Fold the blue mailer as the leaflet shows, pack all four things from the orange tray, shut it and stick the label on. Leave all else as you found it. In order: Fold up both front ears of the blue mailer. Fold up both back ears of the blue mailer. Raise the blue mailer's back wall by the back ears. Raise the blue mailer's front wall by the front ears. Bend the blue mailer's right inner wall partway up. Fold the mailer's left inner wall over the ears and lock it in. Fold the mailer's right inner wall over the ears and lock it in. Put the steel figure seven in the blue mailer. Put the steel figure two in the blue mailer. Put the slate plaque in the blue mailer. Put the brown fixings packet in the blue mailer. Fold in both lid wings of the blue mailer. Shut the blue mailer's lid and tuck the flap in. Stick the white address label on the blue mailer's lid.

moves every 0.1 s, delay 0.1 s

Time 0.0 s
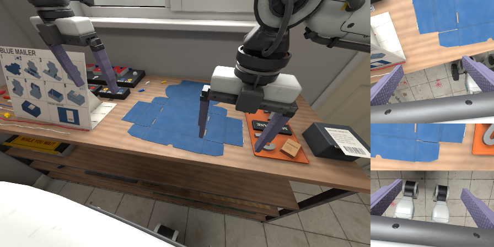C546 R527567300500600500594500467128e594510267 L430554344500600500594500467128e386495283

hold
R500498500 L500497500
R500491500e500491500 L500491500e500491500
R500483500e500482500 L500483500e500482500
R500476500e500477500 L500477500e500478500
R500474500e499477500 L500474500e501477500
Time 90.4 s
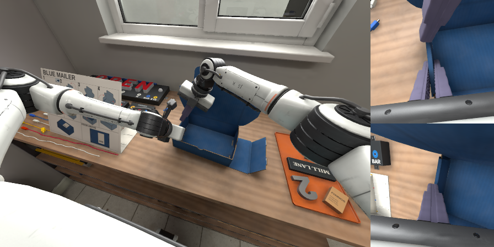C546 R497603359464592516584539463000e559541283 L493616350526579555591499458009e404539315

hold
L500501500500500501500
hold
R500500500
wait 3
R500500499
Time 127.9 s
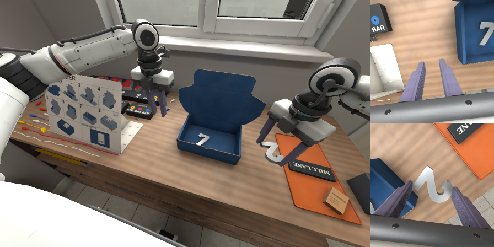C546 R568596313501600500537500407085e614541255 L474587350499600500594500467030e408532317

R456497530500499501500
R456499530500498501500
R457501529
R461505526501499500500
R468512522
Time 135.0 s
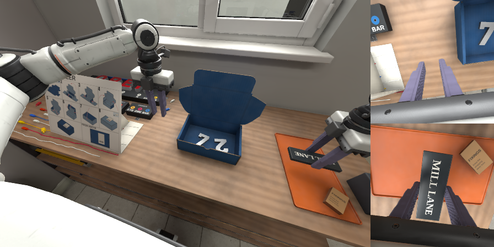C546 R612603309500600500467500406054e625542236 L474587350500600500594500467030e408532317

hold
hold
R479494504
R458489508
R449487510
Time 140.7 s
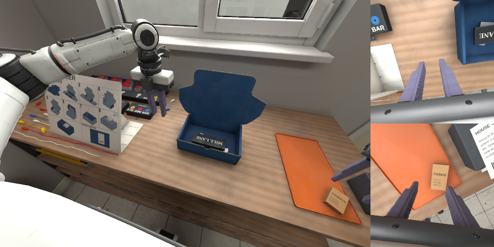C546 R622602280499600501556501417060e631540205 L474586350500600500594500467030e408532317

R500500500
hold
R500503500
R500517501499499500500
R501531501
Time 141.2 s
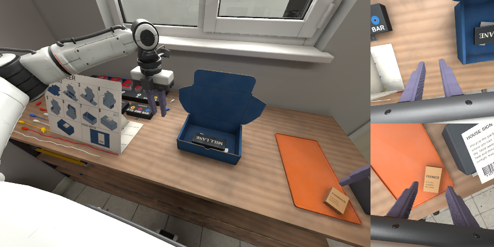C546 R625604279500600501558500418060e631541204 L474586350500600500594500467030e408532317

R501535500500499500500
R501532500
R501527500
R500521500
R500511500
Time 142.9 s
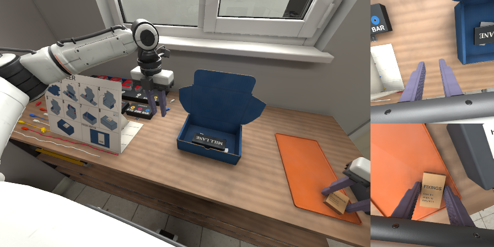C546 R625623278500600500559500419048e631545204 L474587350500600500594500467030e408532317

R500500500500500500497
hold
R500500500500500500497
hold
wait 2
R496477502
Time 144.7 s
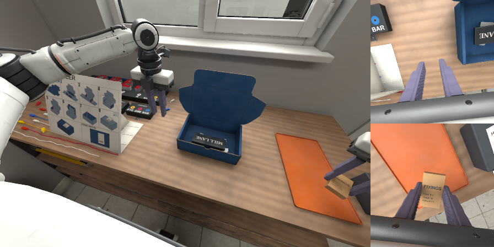C546 R613602286500600500559500419044e630541214 L474586350500600500594500467030e408532317

R455492527500500500500
R456492526
R456491526
R456491526
R456493526
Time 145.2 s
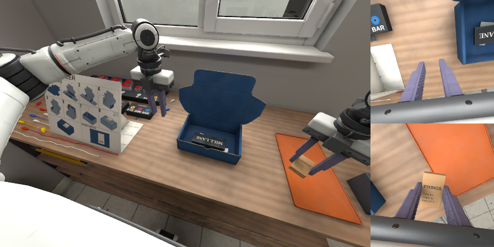C546 R591598300500600500559500419044e627542232 L474586350500600500594500467030e408532317

R456494526
R456495526
R456496526
R456497526
R456498526e469495533
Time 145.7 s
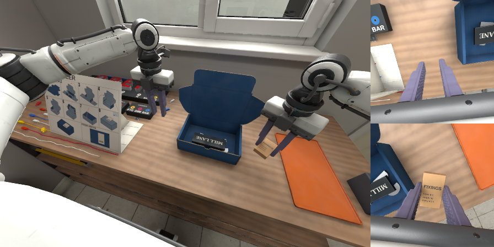C546 R565595316500600500559500419044e611541258 L474586350499600500594500467030e408532317

R456499526e467493531
R456499526e464496529 Le500499500
R456500526
R456500526
R458502525
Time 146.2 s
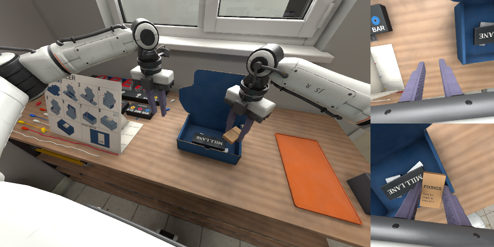C546 R543595329500600499559499419044e594539272 L474586350500600500594500467030e408532317

R461505523
R470515517
R480526512
R491537507
R497542503
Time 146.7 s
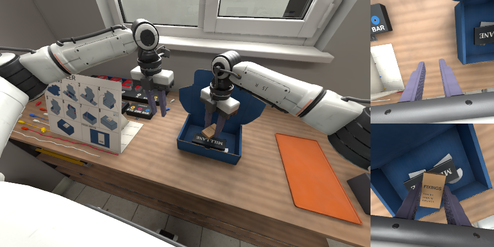C546 R527606339500600500559500419044e574542281 L474586350500600500594500467030e408532317

R500535500
R500522500501501500512
R501510500
hold
hold
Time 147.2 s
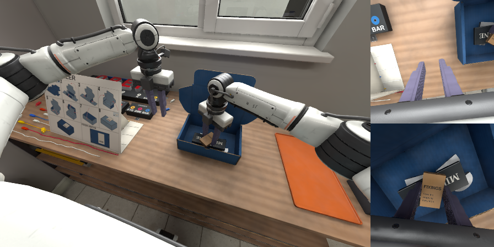C546 R527617339500600500558500419056e574548280 L474586350500600500594500467030e408532317

hold
hold
R498479496 L501495503501512497500
R497458493 L502490506503523494500
R498449491 L502487506504527493500
R503452491499503500497 L503487506503528493500
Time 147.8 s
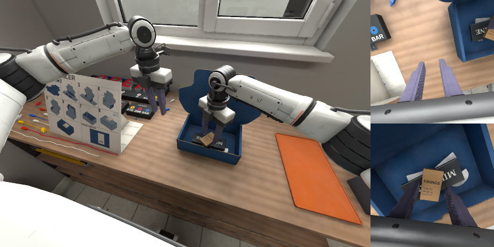C546 R526608337500600501558501419056e575543280 L474584351504600501587497451030e406532316

R515457492499511501496 L503488507503528493500
R526463493499518501500 L502488507503528493500e493498496
R535468494499523502500 L503488506503528493500e495497497
R539471494499526502500e529482486 L503488507504528493500
R541473494499527501497e528481485 L503488507504528493500
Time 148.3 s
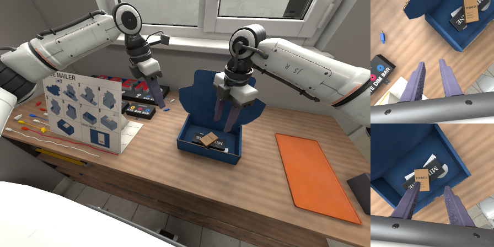C546 R536585333499600500537501407052e585533277 L476578355519598501550491414030e403532314

R541473495499527501500e526482483 L502488507503528493500
R540473495499526502497e524479482 L503488507503528493500
R540474495499526501500e521480482 L504489508503528494500
R536476500499523501497 L506487512504528493500
R530482506499518501500 L507489517504526493500
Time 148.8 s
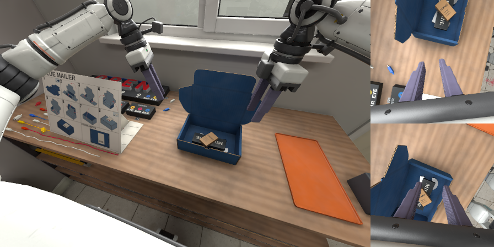C546 R560569330496600501482500402043e600521266 L478570359531595492493494400030e407532316

R522489519500512500497 L512492526503520495500
R516494531500506500500 L516495533502512497500
R510498534500502500497 L516498532501506499500
R507500532 L513500529
R506500530501499499497 L511499525
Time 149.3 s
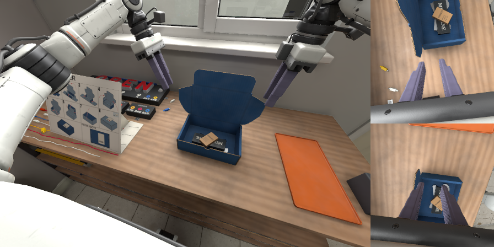C546 R570565342494600500466498406037e589518273 L485567374535592485466498406030e428528322

R504500521 L507500517
R501500509501500499497
hold
hold
hold
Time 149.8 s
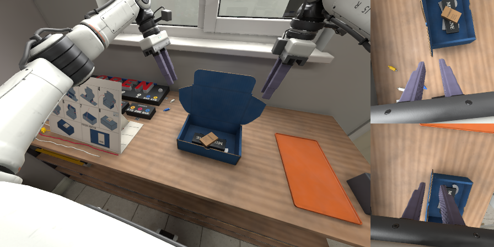C546 R572564349495600501467499406031e581517276 L487567379535593486466499406030e435526323

hold
hold
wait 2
R500509501499498500500 L506518497
R499519502 L513535495499501500500
R498529502499498500500 L516542496
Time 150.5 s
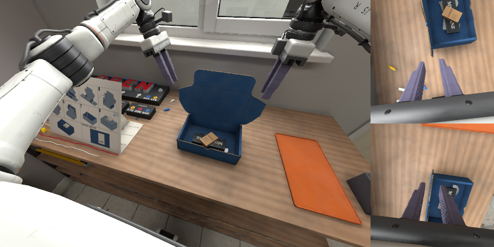C546 R572567350495600501468499405031e581519277 L489572379535593486466499406030e434531323

R499533501 L516538495e497516501
R500522500 L510524496e496509500
R500507500 Le500505501
L500500500500500500500
R499500500500500500494 L500499500500500500494
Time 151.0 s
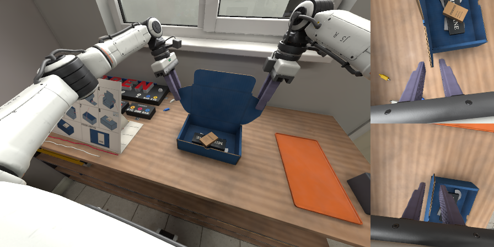C546 R571577350495600500469498405031e583524276 L494585377534593485465498406030e433535323

R500500500
hold
hold
R500500500500500500494 L500500500500500500494
hold
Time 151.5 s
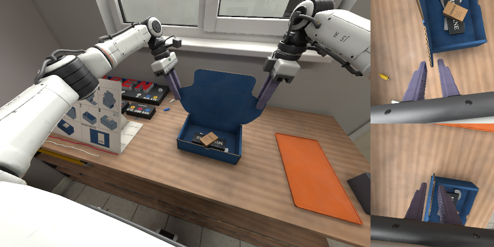C546 R571577350495600500469498405025e583524277 L494585377534593485465498406024e433535323

R500500500500500500494 L500500500500500500494
hold
R500500500500500500496 L500500500500500500496
hold
L500500500500500500497
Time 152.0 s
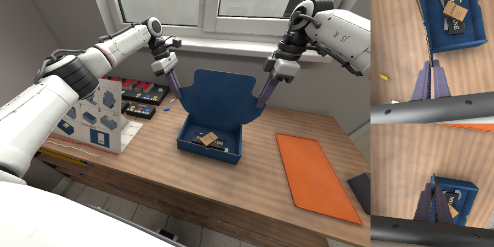C546 R571577350495600500469498405007e583524277 L494585377534593485465498406007e433535323

hold
hold
hold
R499500498500507500503 L499500497500492500497
R498500495500515500503 L498500493500484501500
R497500494500519500503 L498500491500482501500
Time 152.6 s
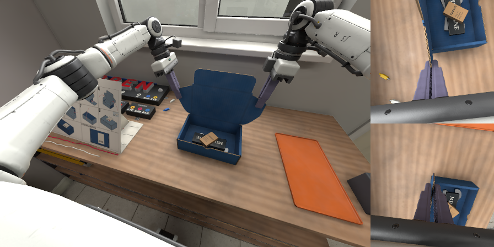C546 R571577349495600500462498407007e586524275 L494585376535593488473498404001e427536322

R497500495500519500503 L498500491500482501504
R497500495500519500497 L499500490500482501500
R496500495500518500500 L499500490500481501500e479498494
R496500495499518500500 L500500491499481501500
R495500495499518500500 L501500491499482501500
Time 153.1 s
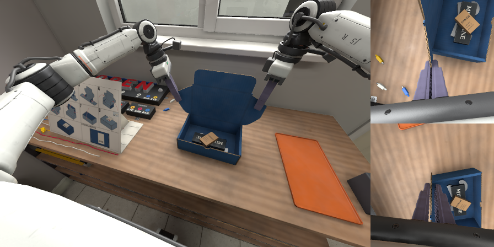C546 R569577347496600502432499426010e590524273 L494585371537593502507499400001e414538319

R494500496500519500500 L502500491499482501500
R496500497500519500500 L503500491500481501500
R496499498500519500500 L503500491500481501500
R495499498500519500500 L504500492500482501500
R494499498500519500500 L504500492500482501500
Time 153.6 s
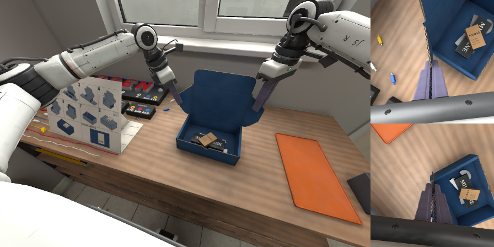C546 R567577344497600503411499454005e592524272 L495585366534593514542499409001e410537317

R494499498500519500500 L505500492500482501500
R494500499500519500500 L506500493500482501500e505494502
R494500499500519500500 L506500493500482501500e507493503
R493500499500518500500 L506500493500482500500
R493500498500518500500 L507501492500482500500
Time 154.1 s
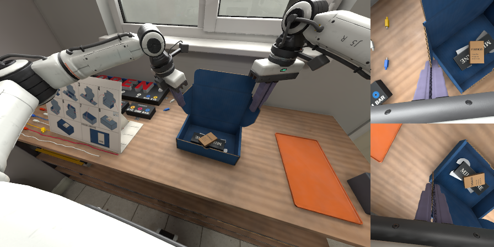C546 R564577343499600503401499488005e591524272 L498585362526593525570499429001e412535318

R493500498501519500500 L507501492500482500500
R493500498501519500500 L507501492500483501500
R493500499500518500500 L508500493500483501500
R493500500500518500500 L508501493500482500500
R493500500501519500500 L509501494500482500500
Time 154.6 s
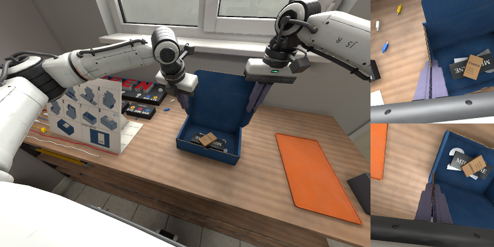C546 R560577343501600504403500522005e591523273 L501585358516593534590500457001e419534321

R493500499503518499500 L508501494501483500500
R493502496506514498500 L506504493504487498500e509498502
R494504492510510497500e518497489 L503507491509491497500
R495506488514505496500e525499485 L500509490512496496500
R495508486516501495500e527500482 L498511489515499495500
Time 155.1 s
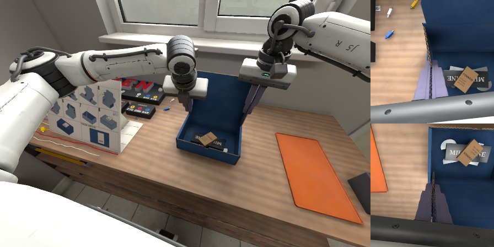C546 R557578341506599513411499546005e594522270 L504586355510589545598499481001e423533322

R495511484516499495500 L496513489517501495500
R495511485516499494500 L496514491516503496500
R496512486516498494500 L495514492516504497500
R496513486515497494500 L495514493516506499500
R497513487514497494500 L494514494516507500500
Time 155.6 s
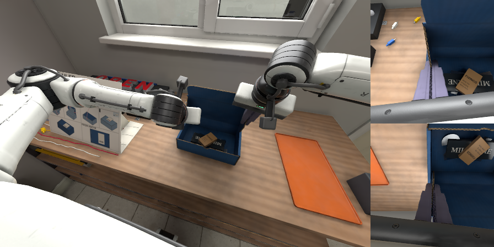C546 R555584333516589543411495544005e606524262 L502593350520569570597494478001e416541320

R497512489512497494500 L494513495514507501500
R498507493507498496500 L496508497508505501500
R499503497
hold
hold
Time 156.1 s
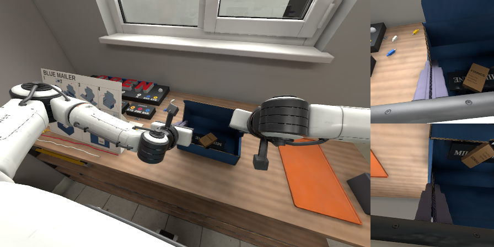C546 R553588329522577560408495540005e608527260 L500598348528553580595499468001e411548317

R499500500500500501516
hold
hold
hold
R500500500
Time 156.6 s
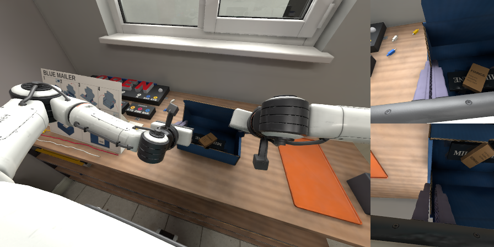C546 R553588329521577560408494540021e608527260 L500598348528553580595499468001e411548317

L500501499500500501500
R500496495496499500500
R498488485489496501500
R498484481486494502500
R501486483487495503500
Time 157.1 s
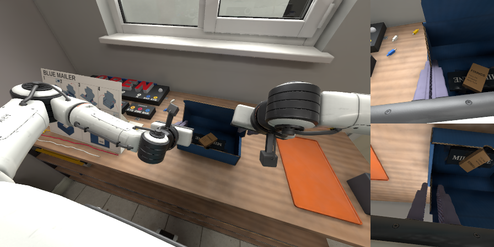C546 R552584324517585550406498535021e609524258 L500598348528553580595499468001e411548317

R509489486490497504500
R519491488492497506500
R522490492493493505500
R516488497493485501500
R509485502493477497505
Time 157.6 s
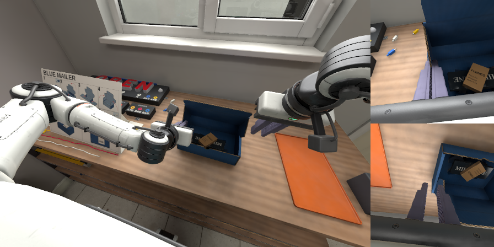C546 R560579318506592539404495526021e616523250 L500598348528553580595499468001e411548317

R507482504493470494500
R507480505493466493508e496491502
R506480505492465493500e493490506
R504481507492464493507e489490511
R501482510493464493500
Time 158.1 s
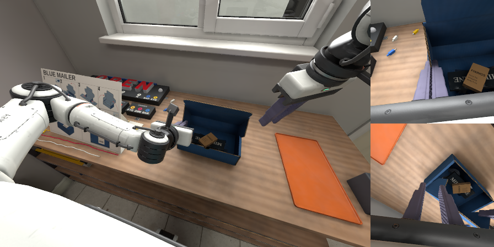C546 R563568321497597525405505468036e616519249 L500597348528553580595499468001e411548317

R496484514493465493510
R492487518492465492500
R490488520492465492510
R488488520493466493500
R482491518495472495500
